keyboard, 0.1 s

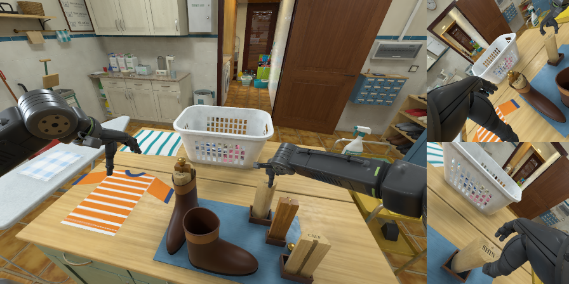R 212 472 465, 0 100 0, 22 0 98, 54, tips 13 6 105, 20 72 105, 5 72 105, -9 34 55, -18 33 50. L -244 304 367, 0 100 0, -38 0 -92, 81, tips 13 10 103, 18 -89 104, 3 -90 105, -11 -90 102, -24 -88 86. Base. Head 23 33. Camera 738, 0 55 83, 100 0 0

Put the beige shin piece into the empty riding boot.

R> f8 x1 thumb 0 2 0 index 0 -1 0 middle 0 -2 0
